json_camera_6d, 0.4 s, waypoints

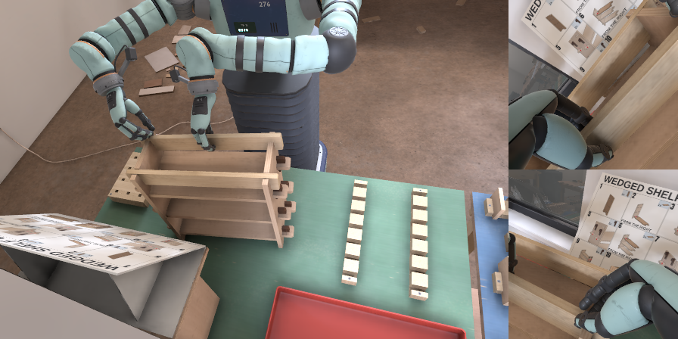R -244 -91 781, 65 49 58, -14 82 -55, 3, tips 13 31 105, 18 47 105, 3 47 105. L -102 -61 777, 22 62 75, 13 -78 61, 7, tips 14 -29 104, 19 -47 106, 4 -49 104. Base. Camera 1692, -15 -57 -81
{"right": {"position": [-0.244, -0.091, 0.781], "rotation": [0.747, -0.281, -0.603, -0.135, 0.823, -0.551], "gripper": 0.003, "thumb": [0.013, 0.031, 0.105], "index": [0.018, 0.047, 0.105], "middle": [0.003, 0.047, 0.105]}, "left": {"position": [-0.102, -0.061, 0.777], "rotation": [-0.966, 0.039, 0.257, 0.132, -0.780, 0.611], "gripper": 0.007, "thumb": [0.014, -0.029, 0.104], "index": [0.019, -0.047, 0.106], "middle": [0.004, -0.049, 0.104]}, "base": [0.000, 0.000, 0.000]}

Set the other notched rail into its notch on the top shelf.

{"right": {"position": [-0.244, -0.090, 0.781], "rotation": [0.747, -0.280, -0.603, -0.135, 0.824, -0.551], "gripper": 0.003, "thumb": [0.013, 0.031, 0.104], "index": [0.018, 0.047, 0.105], "middle": [0.003, 0.048, 0.106]}, "left": {"position": [-0.102, -0.060, 0.781], "rotation": [-0.970, 0.028, 0.243, 0.131, -0.780, 0.612], "gripper": 0.000, "thumb": [0.013, -0.048, 0.097], "index": [0.017, -0.032, 0.099], "middle": [0.004, -0.045, 0.103]}, "base": [0.000, 0.000, 0.000]}
